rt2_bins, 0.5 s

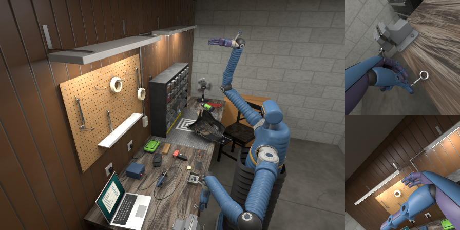R 491 -194 1114, 35 94 -5, 93 -34 11, 116, tips 15 -27 139, 23 111 142, 6 111 142, -11 112 137. L 403 442 40, 1 -14 -99, 3 -99 14, 27, tips 15 -20 144, 24 -62 142, 7 -63 142, -9 -31 70. Camera 300 1476 1331, 28 -84 -46, -95 -32 1

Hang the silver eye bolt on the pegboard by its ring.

0 128 128 128 128 128 128 0 128 128 128 128 128 128 128 128 128 128 128 128 129 127 121 128 129 126 195 128 128 128 128 128 128 128 128 128 128 128 128
